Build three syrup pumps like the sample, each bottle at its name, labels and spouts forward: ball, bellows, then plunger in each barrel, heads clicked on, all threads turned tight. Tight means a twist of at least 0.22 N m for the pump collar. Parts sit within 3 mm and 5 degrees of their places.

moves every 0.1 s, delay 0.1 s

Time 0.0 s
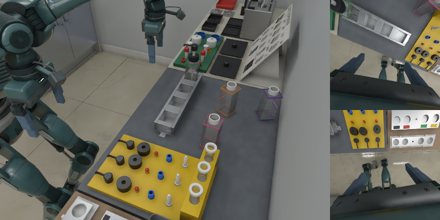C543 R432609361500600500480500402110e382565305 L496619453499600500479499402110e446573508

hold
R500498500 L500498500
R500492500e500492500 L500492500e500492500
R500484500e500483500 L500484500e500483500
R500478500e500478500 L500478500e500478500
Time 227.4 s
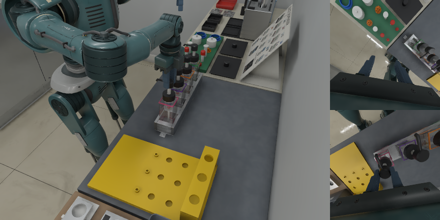C543 R508635429500600500556500583029e474568363 L521610545500600500509500400056e471577596

R500504500500501500515
R500502500
hold
hold
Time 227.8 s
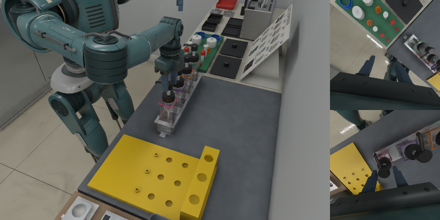C543 R508637429500600500557500582044e474569363 L521610545500600500509500400056e471577596

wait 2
R500487500
R498472499500500500516
R491462494e490476491
R482459488
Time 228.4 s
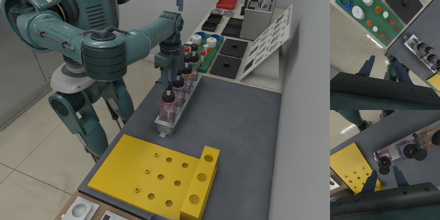C543 R508631429500600500557500582050e473566362 L521610545500600500509500400056e471577596

R474459483
R471463481
R476472484
R483482490
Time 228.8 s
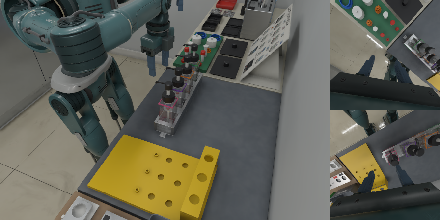C543 R497613422500600500557500582060e463556354 L521610545500600500509500400056e470577596

R492491495
hold
hold
R499501500
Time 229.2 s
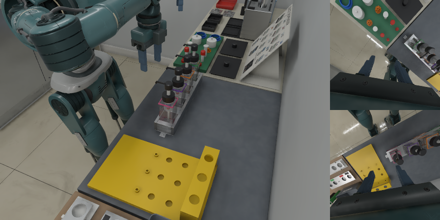C543 R493608419500600500557500582060e459554352 L521610545500600500509500400056e470577596

hold
hold
hold
hold
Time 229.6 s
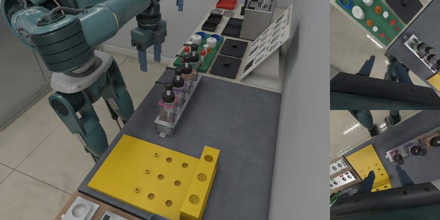C543 R493608419500600500557500582060e459554352 L521610545500600500509500400056e470577596

hold
hold
hold
hold
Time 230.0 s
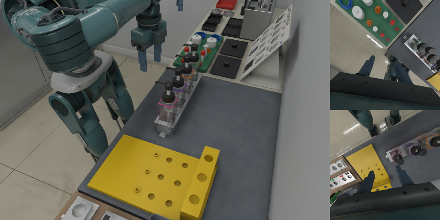C543 R493608419500600500557500582060e459554352 L521610545500600500509500400056e470577596

hold
hold
hold
hold
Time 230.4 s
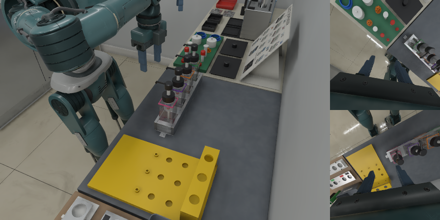C543 R493608419500600500557500582060e459554352 L521610545500600500509500400056e470577596

done
